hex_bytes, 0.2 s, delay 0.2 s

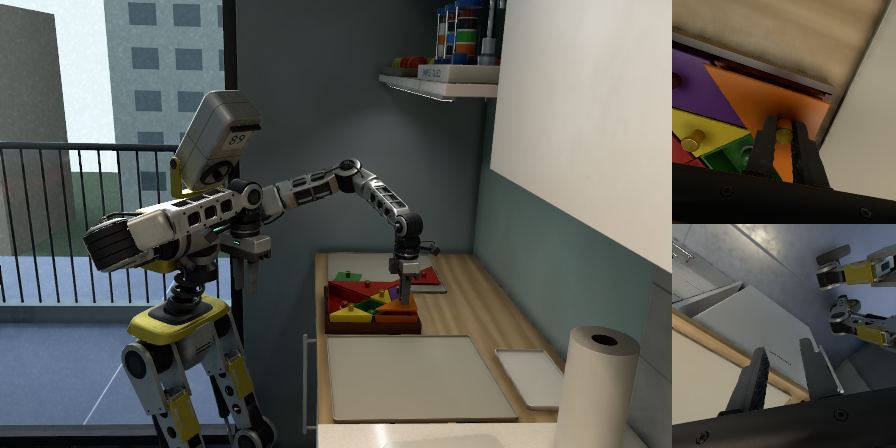R -189 475 1153, -1 100 0, -79 -1 61, 31. L 202 610 1418, 0 100 1, 12 1 -99, 16. Base. Camera 697, 1 27 96, 100 -2 0

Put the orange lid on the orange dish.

800800800800800800B767FD808814800800800B83800800800
